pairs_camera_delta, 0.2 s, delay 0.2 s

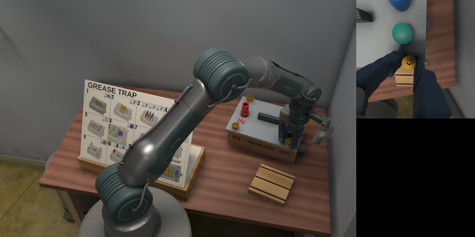R 404 88 1359, 6 69 72, 71 47 -51, 27. Base. Camera 1197, -6 -69 -72

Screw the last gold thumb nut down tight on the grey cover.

position x=+3 y=+2 z=-1 rotation rx=-0.1 ry=+0.0 rz=+0.0 grip=+15 | base forward=+0 left=+0 turn_left=+0.0
